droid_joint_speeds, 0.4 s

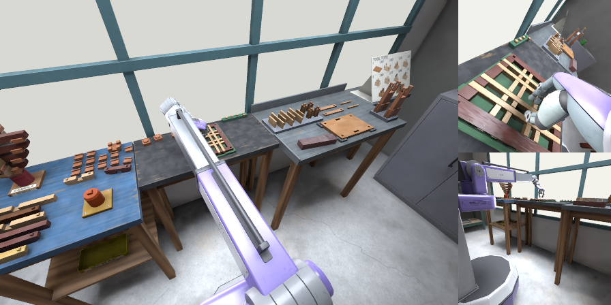R joints -6 96 260 -37 -98 91, 799 -38 879, 1 0 -100, -1 -100 0, 21, tips 15 29 123, 24 65 123, 7 65 123, -9 32 78, -18 32 70. Torso joints 501. Base. Camera 32 138 1487, 67 -30 -68, -41 -91 0

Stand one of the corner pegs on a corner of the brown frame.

[0.00, 0.01, 0.000, 0.00, -0.01, 0.00, 0.78, 0.001, 0.001, -0.003, 0.000, 0.000, 0.000, 0.000, 0.000, 0.000, 0.000, 0.000, 0.000, 0.000, 0.000, 0.000, 0.000, 0.000, -0.002, 0.000]
